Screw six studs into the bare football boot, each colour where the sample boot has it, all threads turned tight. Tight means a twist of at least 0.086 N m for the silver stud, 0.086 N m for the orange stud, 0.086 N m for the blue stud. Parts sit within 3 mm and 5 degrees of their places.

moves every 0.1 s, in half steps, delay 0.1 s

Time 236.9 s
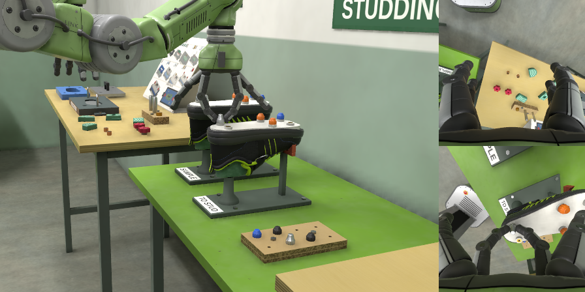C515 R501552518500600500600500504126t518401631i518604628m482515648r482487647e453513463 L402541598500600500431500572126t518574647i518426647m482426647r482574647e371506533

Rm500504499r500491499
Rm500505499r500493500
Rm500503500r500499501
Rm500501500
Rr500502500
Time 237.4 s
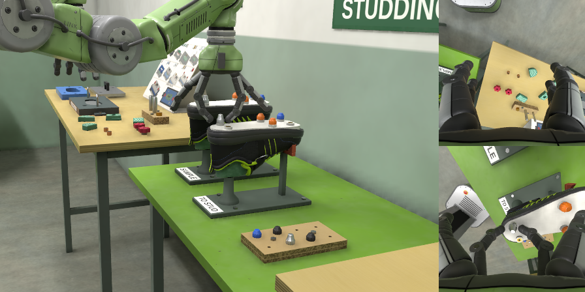C515 R501552517500600500600500504126t518401631i518604628m482520647r482479647e453514462 L402541598500600500431500572126t518574647i518426647m482426647r482574647e371506533

hold
hold
hold
R499486496t500529515i500465518m500500499
R500474494t500537516i500459519
R509464477500498500500t500533513i500464514
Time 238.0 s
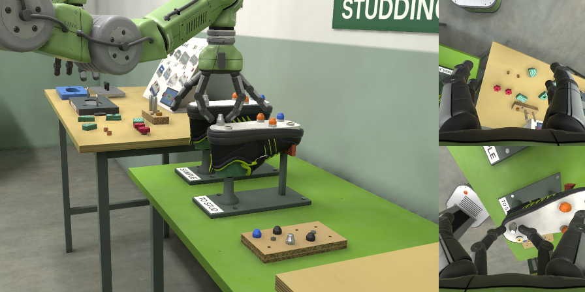C515 R501551517500600500600500504126t518415640i518588639m482519647r482481647e453512462 L402541598500600500431500572126t518574647i518426647m482426647r482574647e371506533

R520464458500490500500t500520503i500481503
R527474437500466500500t500514500i500487500
R529490424500440500500t500514500i500488500
R529498415500416500500t500515500i500488500
R527498414500400500500t500515500i500487500
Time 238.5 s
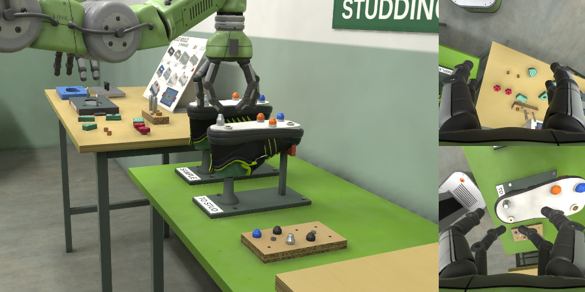C515 R507545504500600500594500533088t518450647i518554646m482519646r482481647e452507454 L402541598500600500431500572126t518574647i518426647m482426647r482574647e371506533

R529498412499392501500t500512500i500488500
R529500410499388501500t500512500i500488500
R532502410499388499500t500512500i500488500e499490465
R534504407499388499500t500512500i500488500e503502469
R537512407499388499500t500512500i500488500e507508473
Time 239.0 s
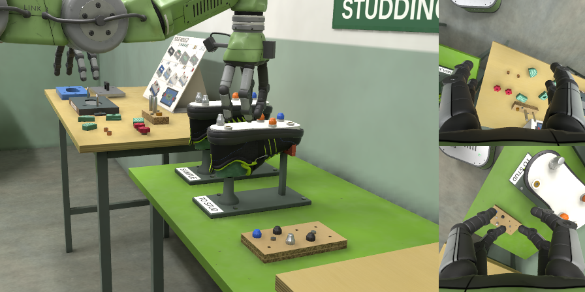C515 R515545481500600501527499596050t518471647i518536646m482519646r482481647e451504444 L402541598500600500431500572126t518574647i518426647m482426647r482574647e371506533

R539520408500388500500t500505500i500488500e511504475
R540534415499388499500t500505500i500488500
R540544421499388499500t500504499i500496499m500495499r500505498
R537558432499388499500t500502500i500499500m500501500r500499500
R536566445499388499500t500501500i500499500m500499500r500500499
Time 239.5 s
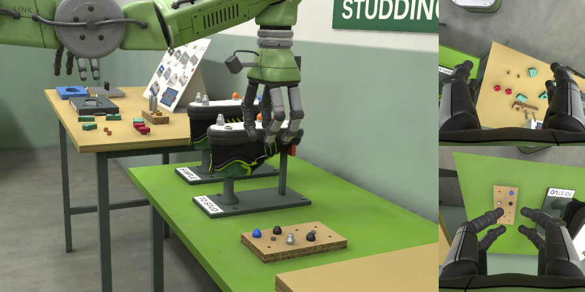C515 R526553459499600501434499575025t518481646i518522646m482517646r482483646e454505437 L402541598500600500431500572126t518574647i518426647m482426647r482574647e371506533

R531576458499388499500t500499501i500497501m500502501r500498501
R528580469500388497500t500499500i500497500
R524584482500388497500m500501500
R521584490500390497500
R517582500500394497500
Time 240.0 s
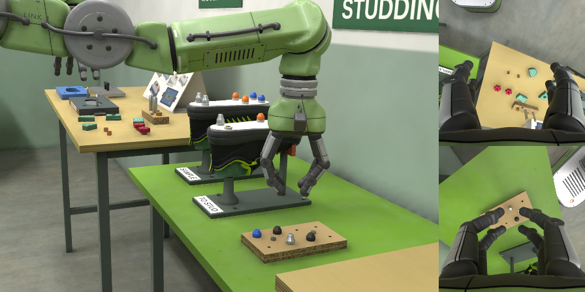C515 R534574451499600500401499486024t518480647i518520646m482519647r482481647e459510436 L402541598500600500431500572126t518574647i518426647m482426647r482574647e371506533

R513576504500402497500
R507558507500426497500
R503536506501454499500
R500516506501478499500
R499506501
